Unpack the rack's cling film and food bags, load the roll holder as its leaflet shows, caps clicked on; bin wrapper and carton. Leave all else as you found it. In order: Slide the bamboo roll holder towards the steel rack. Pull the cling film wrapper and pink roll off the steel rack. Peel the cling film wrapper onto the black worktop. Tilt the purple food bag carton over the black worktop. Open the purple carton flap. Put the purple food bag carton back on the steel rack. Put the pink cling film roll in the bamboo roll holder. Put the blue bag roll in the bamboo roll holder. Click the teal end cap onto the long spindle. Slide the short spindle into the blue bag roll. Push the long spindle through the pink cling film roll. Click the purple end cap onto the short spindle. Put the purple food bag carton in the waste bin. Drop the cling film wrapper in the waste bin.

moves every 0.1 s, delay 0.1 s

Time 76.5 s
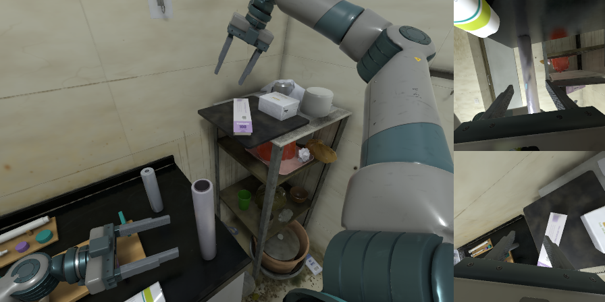C535 R499548428458590514591542505078e584519362 L465614324591511540459500591087e358602225 E459535

R500498498
hold
E505500
E523500
E552501
E584502
E614502
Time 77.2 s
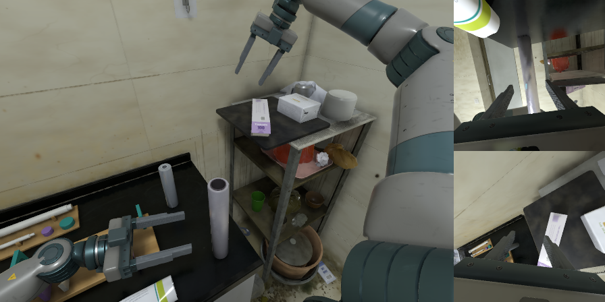C536 R525548426460590519591542493078e600519350 L478614328595511528472500596087e359602243 E467535

E636503
R499499498501500500500 E649503
E652503
E644502
E626502
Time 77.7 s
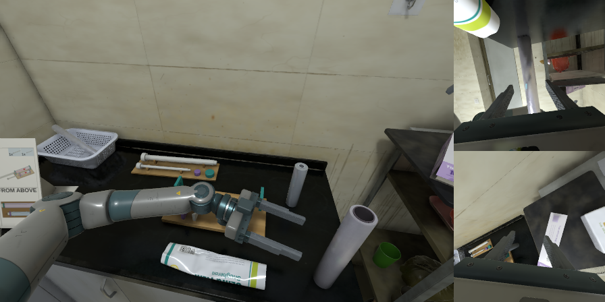C536 R652548354484589542562542433078e655519247 L551614315589511455545500589087e406602334 E510536

E600502
E567501
hold
hold
hold
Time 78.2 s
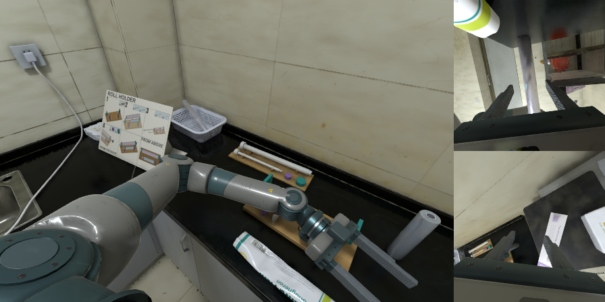C537 R690547276503589545527542414078e647519177 L582613284561511422579500561087e460601363 E535537

hold
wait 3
E491504
E467513
E436526
E410536
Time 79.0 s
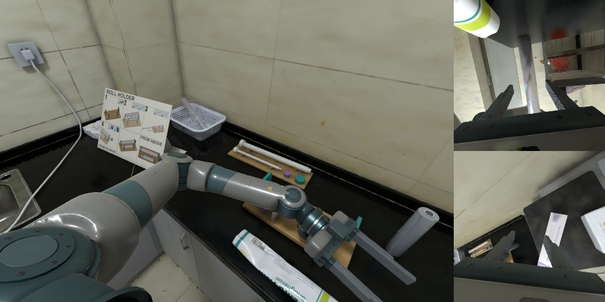C538 R689547282502589545530542414078e649519183 L580613287564511424577500564087e455601362 E533538

E402539
E415533
E446521
hold
hold
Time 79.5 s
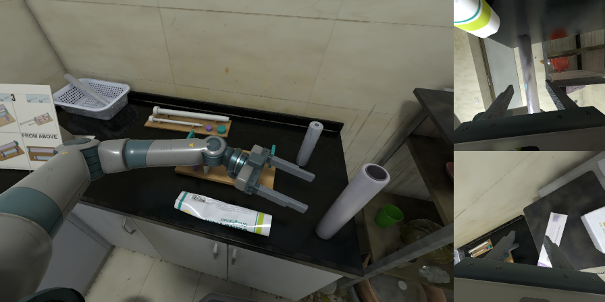C548 R647544362482589541564542436078e654515255 L547610319590511459542500591087e402598333 E508548

hold
hold
hold
hold
L515500492
L531502486
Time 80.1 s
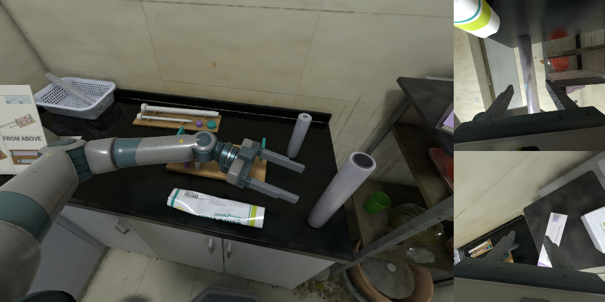C549 R643543367481589541566542438078e654515260 L545609321592511462538500592087e399597330 E506549

L541503482
L540503483
L535503484
L532503485e533500509
L530502486e532499508
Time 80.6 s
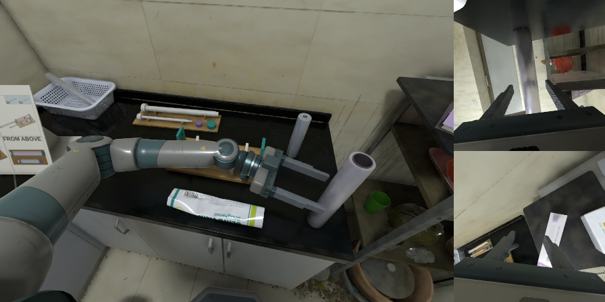C549 R643544367481589540566542438078e653515260 L560611314592511461539500592087e412599334 E506549

L528502486e531500506
L520501490e522500504
Le512500502
hold
L499499499
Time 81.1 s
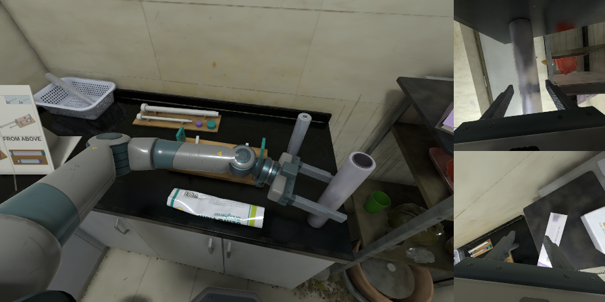C549 R643544367481589541566542438078e653515261 L570612310592511462539500592087e423598337 E506549

hold
L499499499500501499493
hold
L499499499500500500493
hold
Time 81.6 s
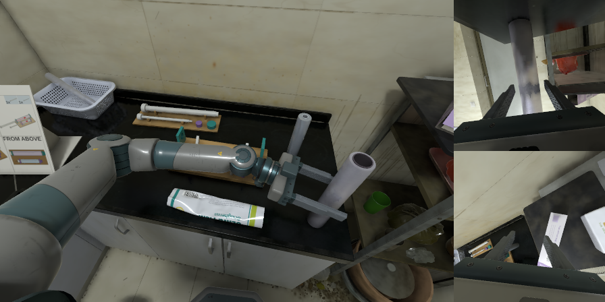C549 R643543367481589541566542438078e653515260 L570612310591511461539500592072e423599336 E506549

L499499499501500500493
hold
L499499500500500500493
hold
L499499499500500500493
